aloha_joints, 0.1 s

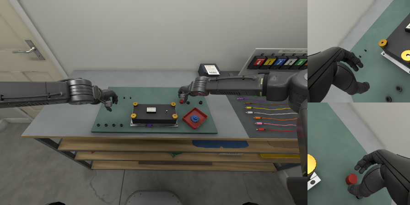R joints 99 39 -125 93 58 -35 64, 601 -167 51, 0 0 -100, 97 24 0, 34, tips 13 16 105, 20 63 106, 5 63 105, -8 34 56, -18 33 50. L joints 113 59 -125 126 53 -53 71, 485 196 129, 0 0 -100, -98 19 0, 34, tips 12 -16 104, 20 -62 105, 5 -63 105, -8 -34 56, -18 -33 50. Torso joints 739. Base. Head 0 49. Camera 132 0 556, 66 0 -75, 0 -100 0
[1.965, 1.023, -2.181, 2.205, 0.926, -0.927, 1.247, 0.42, 0.012, -0.016, 0.104, 0.020, -0.062, 0.105, 0.005, -0.063, 0.105, -0.008, -0.034, 0.056, -0.018, -0.033, 0.050, 1.721, 0.673, -2.182, 1.624, 1.005, -0.615, 1.114, 0.43, 0.013, 0.016, 0.105, 0.020, 0.063, 0.106, 0.005, 0.063, 0.105, -0.008, 0.034, 0.056, -0.018, 0.033, 0.050, 0.739, 0.000, 0.000, 0.000, 0.001, 0.850]

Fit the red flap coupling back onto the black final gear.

[1.965, 1.024, -2.181, 2.205, 0.926, -0.927, 1.248, 0.42, 0.012, -0.015, 0.104, 0.020, -0.062, 0.105, 0.005, -0.063, 0.105, -0.008, -0.034, 0.055, -0.017, -0.033, 0.050, 1.669, 0.657, -2.174, 1.586, 0.961, -0.595, 1.136, 0.43, 0.013, 0.015, 0.105, 0.020, 0.063, 0.106, 0.005, 0.063, 0.105, -0.008, 0.034, 0.056, -0.018, 0.033, 0.050, 0.739, 0.000, 0.000, 0.000, 0.000, 0.850]
